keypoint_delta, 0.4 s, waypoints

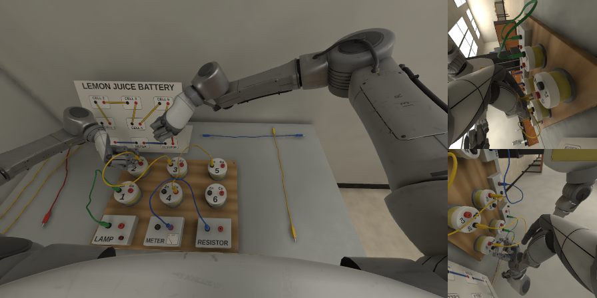R -209 387 356, -82 56 14, -17 0 -99, 11, tips 17 31 122, 18 70 124, 7 47 80, -11 43 71. L -317 509 324, 86 50 12, -14 0 99, 0, tips 18 -40 121, 19 -62 123, 7 -49 68, -11 -47 60. Base. Camera 617, 0 81 59, 100 0 0

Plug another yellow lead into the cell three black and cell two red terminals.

R500500500500500496501500505t500500500i500500500m500500500r500500500 L499508500499500505500500496t495488495i502511494m500500500r500501500 B500500500
